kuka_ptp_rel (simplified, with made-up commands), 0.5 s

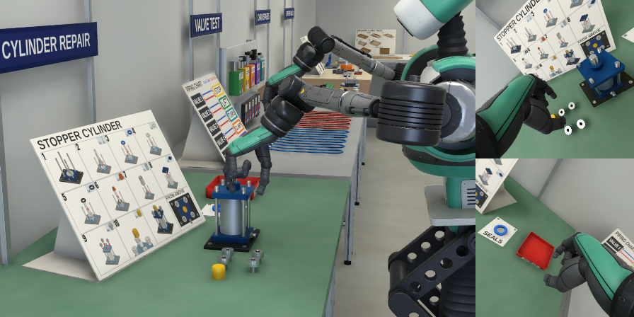R joints 55 77 -28 128 71 -86 43, 447 -288 230, 0 0 -100, 100 -1 0, 23, tips 15 20 124, 15 73 125, 6 44 75, -10 40 66, -22 39 60. L joints 122 75 -112 135 63 -70 65, 439 218 157, 0 0 -100, -100 0 0, 26, tips 15 -18 125, 15 -75 125, 6 -43 74, -10 -40 66, -21 -39 59. Torso joints 268. Base. Camera 178 1563 525, 20 -96 -22, -98 -20 0

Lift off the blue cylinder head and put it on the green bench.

R: PTP_REL {A1 -0.21, A2 0.00, A3 -0.15, A4 0.05, A5 -0.19, A6 0.18, A7 0.08}
R: GRIP(22.6)
L: PTP_REL {A1 -1.98, A2 -23.40, A3 4.39, A4 -12.34, A5 3.54, A6 -2.24, A7 10.61}
L: GRIP(26.4)
SET_torso({t1 1.4})
